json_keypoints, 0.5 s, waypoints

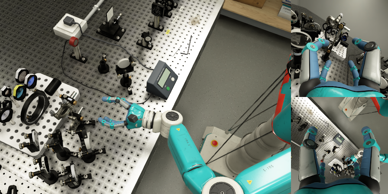R 419 -5 504, 0 0 -100, 0 100 0, 126, tips 0 -73 123, 72 0 123, 0 72 123, -72 0 123. L 638 383 169, 98 19 -7, 12 -26 96, 78, tips 0 49 123, 42 0 123, 0 -42 124, -44 0 123. Camera 385 696 963, 18 -46 -87, -90 -43 4
{"right": {"points": [419.5, -4.9, 624.4, 419.2, -77.8, 504.3, 419.5, 68.3, 504.5], "thumb": [0.0, -72.5, 123.2], "index": [72.4, 0.0, 123.3], "middle": [0.0, 72.4, 123.3], "ring": [-72.4, 0.0, 123.3]}, "left": {"points": [520.5, 359.8, 177.4, 643.7, 370.3, 215.9, 632.1, 395.8, 122.4], "thumb": [0.0, 48.8, 123.4], "index": [42.2, 0.0, 123.5], "middle": [0.0, -42.3, 123.5], "ring": [-43.6, 0.0, 123.5]}}

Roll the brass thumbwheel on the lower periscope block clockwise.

{"right": {"points": [419.4, -4.9, 624.4, 419.2, -77.7, 504.3, 419.6, 68.4, 504.5]}, "left": {"points": [528.7, 353.3, 140.7, 648.7, 374.9, 159.3, 641.1, 388.7, 104.0], "thumb": [0.0, 29.2, 123.4], "index": [19.3, 0.0, 123.6], "middle": [0.0, -19.4, 123.6], "ring": [-20.4, 0.0, 123.6]}}
